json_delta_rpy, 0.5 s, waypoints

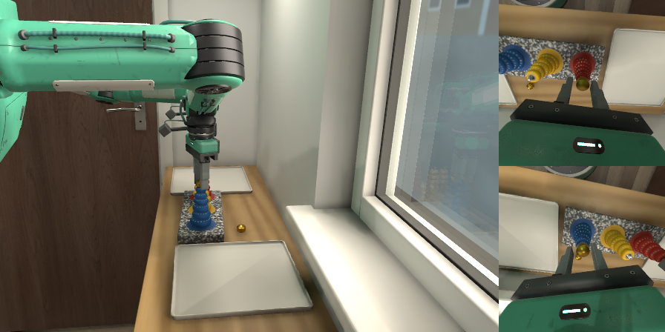R 538 66 150, -1 0 -100, -13 99 1, 35. L 587 260 151, 0 0 -100, 33 95 0, 35. Base. Camera 304 -922 516, 33 89 -30, 94 -34 2

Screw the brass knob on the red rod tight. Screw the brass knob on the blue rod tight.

{"right": {"position": {"x": -0.2, "y": 0.3, "z": 0.6}, "rotation": {"roll": -0.1, "pitch": 0.0, "yaw": -29.5}, "grip": 0.16}, "left": {"position": {"x": 0.0, "y": 0.1, "z": 0.1}, "rotation": {"roll": 0.0, "pitch": -0.2, "yaw": -29.6}, "grip": 0.16}}
